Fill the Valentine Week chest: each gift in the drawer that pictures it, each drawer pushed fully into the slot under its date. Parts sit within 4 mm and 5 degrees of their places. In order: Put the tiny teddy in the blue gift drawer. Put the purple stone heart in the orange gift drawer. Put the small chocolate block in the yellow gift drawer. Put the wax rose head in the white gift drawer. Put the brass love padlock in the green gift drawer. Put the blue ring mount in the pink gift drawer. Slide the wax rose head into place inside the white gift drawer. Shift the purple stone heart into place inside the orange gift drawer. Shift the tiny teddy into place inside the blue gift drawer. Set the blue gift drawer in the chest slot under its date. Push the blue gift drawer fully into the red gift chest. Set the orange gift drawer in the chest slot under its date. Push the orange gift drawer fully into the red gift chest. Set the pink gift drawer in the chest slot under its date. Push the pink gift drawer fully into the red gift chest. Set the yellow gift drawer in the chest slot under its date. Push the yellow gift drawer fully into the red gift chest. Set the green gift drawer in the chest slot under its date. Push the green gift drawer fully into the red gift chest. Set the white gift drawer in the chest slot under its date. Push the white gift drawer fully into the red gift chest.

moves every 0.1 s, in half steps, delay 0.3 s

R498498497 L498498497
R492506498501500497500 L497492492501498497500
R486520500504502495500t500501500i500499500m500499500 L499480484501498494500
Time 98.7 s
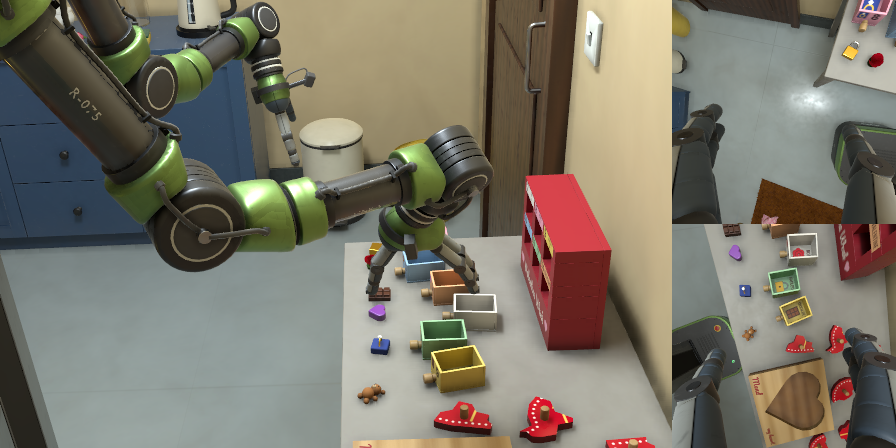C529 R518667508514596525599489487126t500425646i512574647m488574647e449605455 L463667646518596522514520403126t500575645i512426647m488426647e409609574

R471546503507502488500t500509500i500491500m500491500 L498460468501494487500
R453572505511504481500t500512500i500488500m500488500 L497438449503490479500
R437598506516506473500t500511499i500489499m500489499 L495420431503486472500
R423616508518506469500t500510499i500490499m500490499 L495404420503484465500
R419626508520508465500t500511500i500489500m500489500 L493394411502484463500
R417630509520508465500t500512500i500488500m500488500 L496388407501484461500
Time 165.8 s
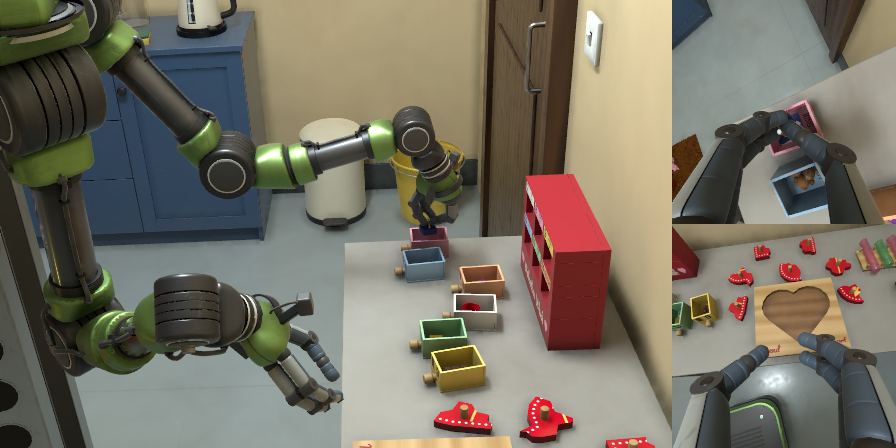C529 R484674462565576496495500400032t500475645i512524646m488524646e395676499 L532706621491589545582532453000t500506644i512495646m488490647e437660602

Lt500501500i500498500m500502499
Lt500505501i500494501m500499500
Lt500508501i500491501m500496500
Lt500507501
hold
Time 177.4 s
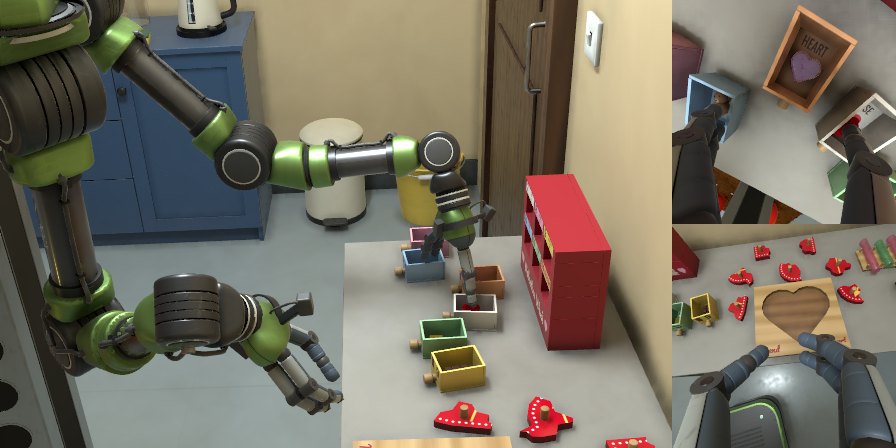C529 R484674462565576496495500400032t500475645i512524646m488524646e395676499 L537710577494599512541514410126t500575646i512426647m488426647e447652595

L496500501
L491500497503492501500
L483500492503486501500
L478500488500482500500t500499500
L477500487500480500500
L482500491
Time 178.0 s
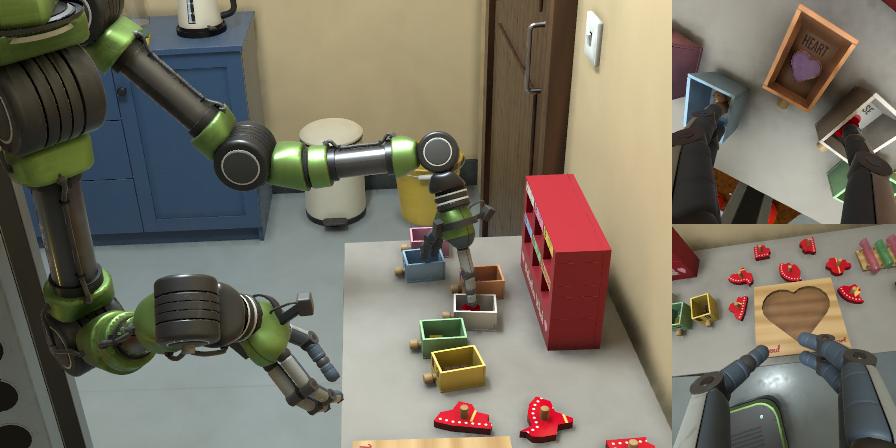C529 R484674462564576496495500400032t500475645i512524646m488524646e395676499 L536710577494599512543513411126t500575646i512426647m488426647e446653595

L488500493501490502500t500499500
L494500494501488502500
L496500491501482502500
L497500488501478502500
L497500485502476499500
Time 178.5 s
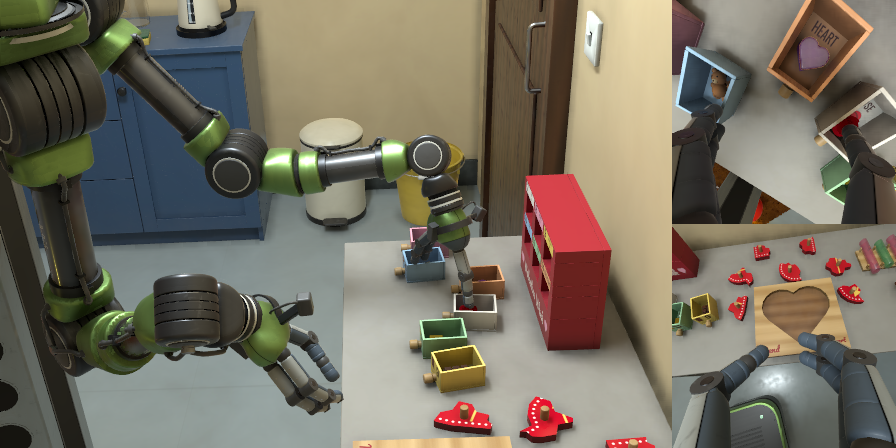C529 R484674462565576496495500400032t500475645i512524646m488524646e395676499 L534710575493599511551513415126t500575645i512426647m488426647e443656595

L497500485502474499500
L497500485500474500500t500501500
L498500489
hold
L499496498
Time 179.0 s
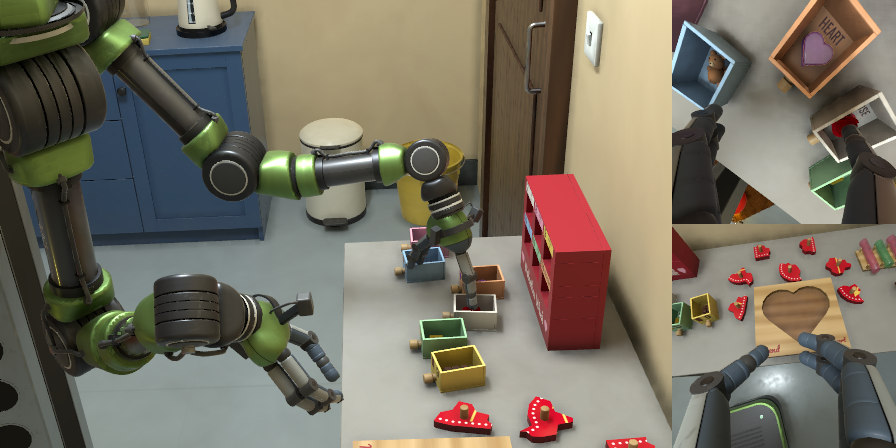C529 R484674462565576496495500400032t500475645i512524646m488524646e395676499 L533711573491599510564513425126t500575645i512426647m488426647e441657593

L499492498
L498482501
L498474497t500499501
L500468478503500501500t500499500
L501470458505500504500
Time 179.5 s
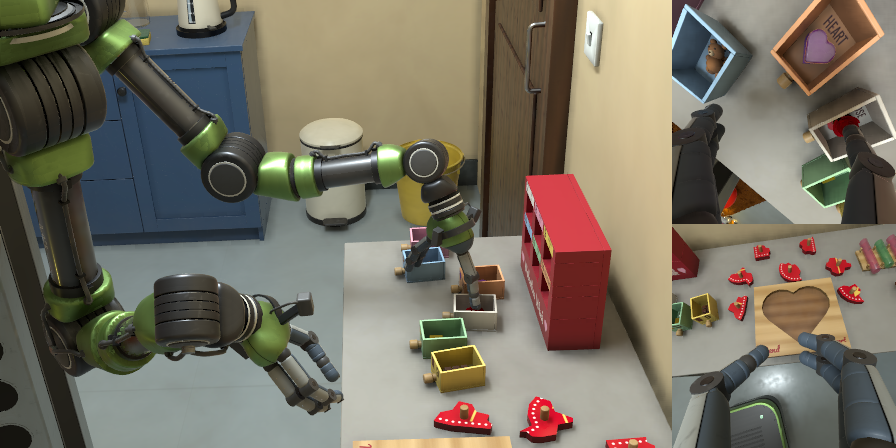C529 R484674462564576496495500400032t500475645i512524646m488524646e395676499 L533710572490599509568513428126t500576645i512426647m488426647e441657593

L503478450
L502486453505500504500
L499494467
L501496483
L498498494
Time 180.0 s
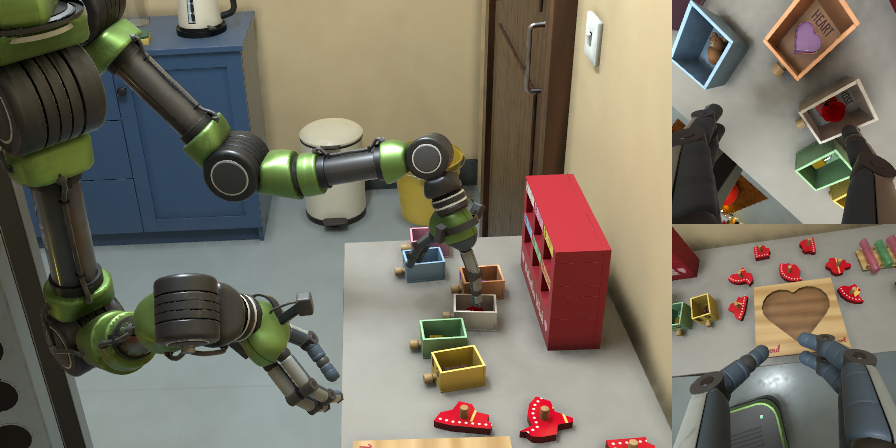C529 R484674462565576496495500400032t500475645i512524646m488524646e395676499 L534705565489599512567516428126t500575645i512426647m488426647e444655589

hold
hold
L501492512500498500500
L505488526500494500500
L512486557500488500500
L520490585500484500500
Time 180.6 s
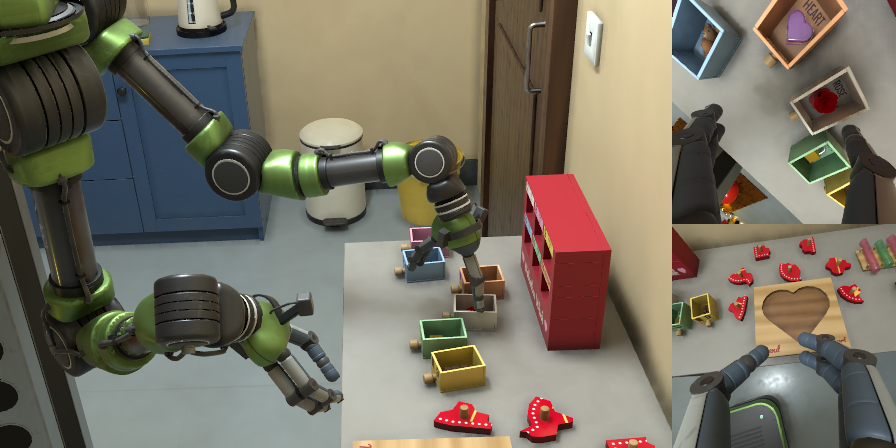C529 R484674462565576496495500400032t500475645i512524646m488524646e395676499 L534705563488599513567517428126t500575645i512426647m488426647e444654588

L524494604500482500500
L525500606500482500500
L519506586500486500500
L512510557500490500500
L506508530
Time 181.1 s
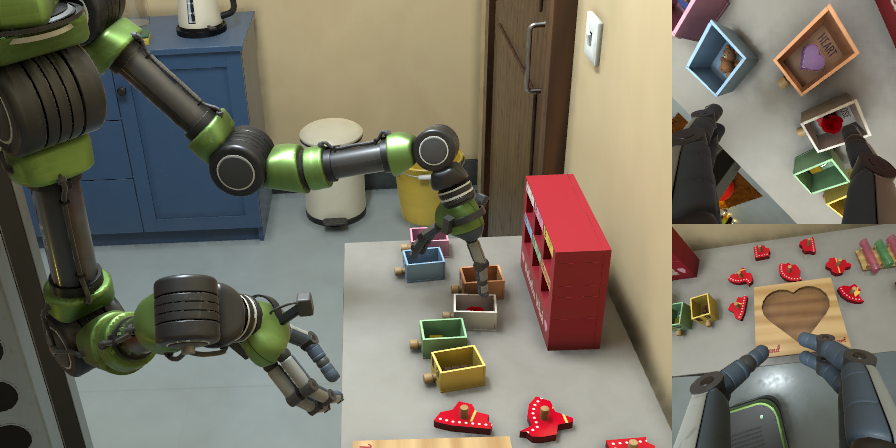C529 R484674462565576496495500400032t500475645i512524646m488524646e395676499 L537703575487598511573517434126t500575645i512426647m488426647e446653594

hold
hold
hold
hold
L496498512500502500500
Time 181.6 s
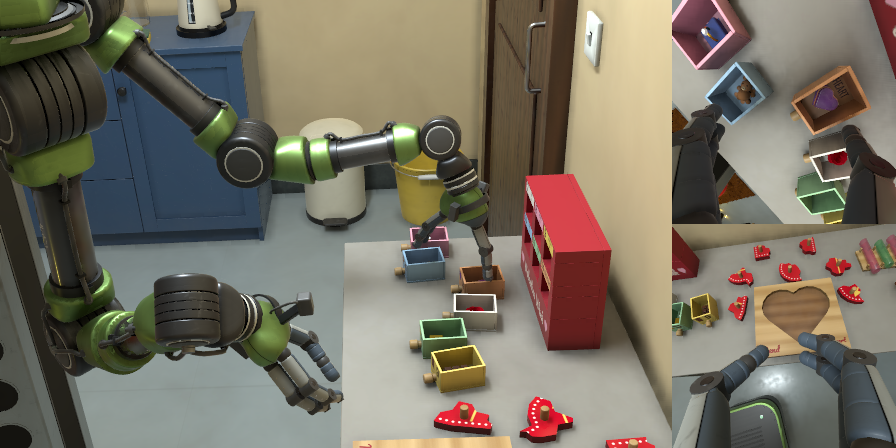C529 R484674462565576496495500400032t500475645i512524646m488524646e395676499 L540705584486598511577517438126t500575645i512426647m488426647e448652596

L498498526503504501500
L497502543504508502500
L498510554505510504500
L497524545
L497538528
L497538514
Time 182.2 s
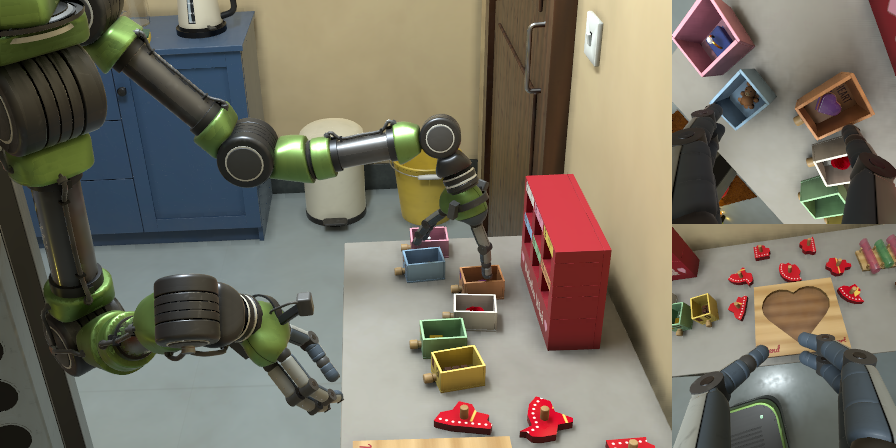C529 R484674462565576496495500400032t500475645i512524646m488524646e395676499 L539705588486598512575519437126t500575645i512426647m488426647e448652598

L498530504
L498520501
L497514499
hold
Lt500501500
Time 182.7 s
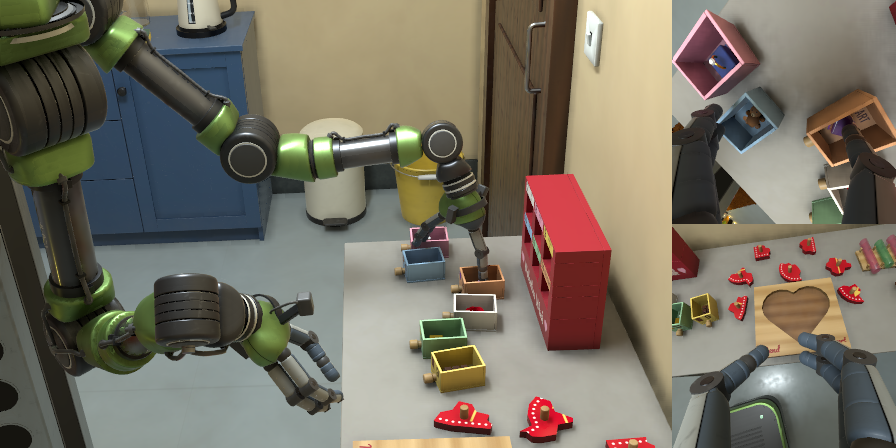C529 R484674462565576496495500400032t500475645i512524646m488524646e395676499 L539711593485598514573520435126t500575645i512426647m488426647e448651600

hold
L498504501
hold
hold
hold
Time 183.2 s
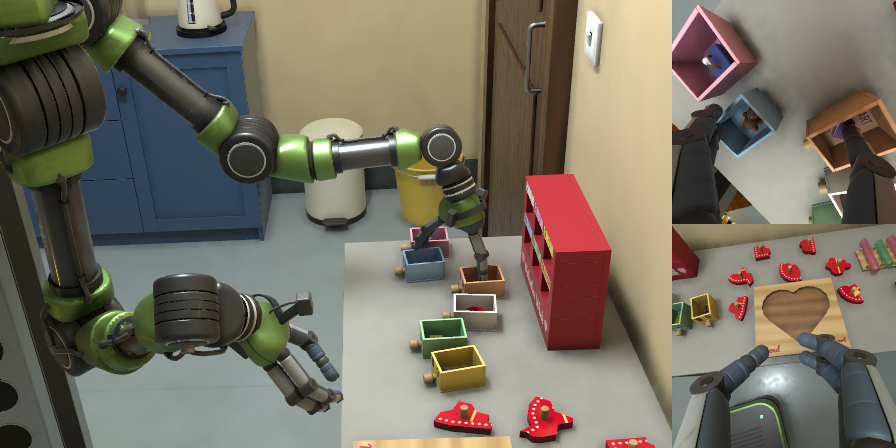C529 R484674462565576496495500400032t500475645i512524646m488524646e395676499 L539712593486598513573520435126t500575645i512426647m488426647e448652600

hold
hold
hold
hold
L496502501
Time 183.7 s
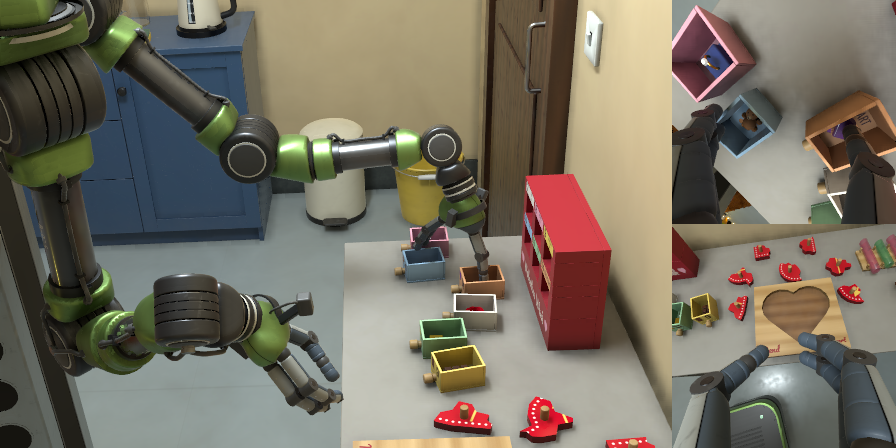C529 R484674462565576496495500400032t500475645i512524646m488524646e395676499 L540712593486598513573519435126t500576645i512426647m488426647e448652600

L496500501t500499501
L496500498501490502500
L496500493501480502500
L497502492501480502500
hold
L497498499
L497494502
L497482502501498502500
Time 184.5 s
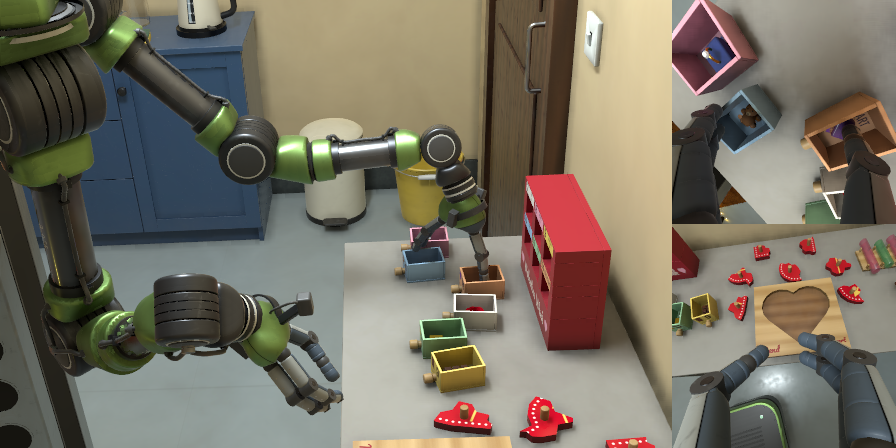C529 R484674462565576496495500400032t500475645i512524646m488524646e395676499 L539712592485598512578519440126t500575646i512426647m488426647e448652599

L497470499t500500499
L498458482500498500500
L498456465498500497500
L500468452
L500482452497500495500
